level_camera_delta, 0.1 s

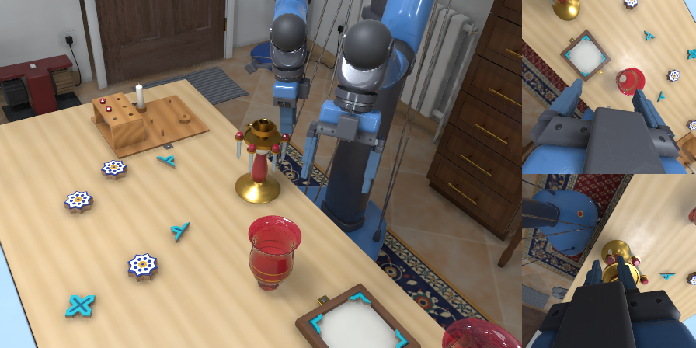R 111 637 943, 10 99 -2, -23 0 -97, 30. L 168 528 630, -10 94 -33, -96 0 28, 94. Base. Camera 843, 5 64 76, 100 -7 0

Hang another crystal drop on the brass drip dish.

R477476509499513499500 L500500500 B500500500
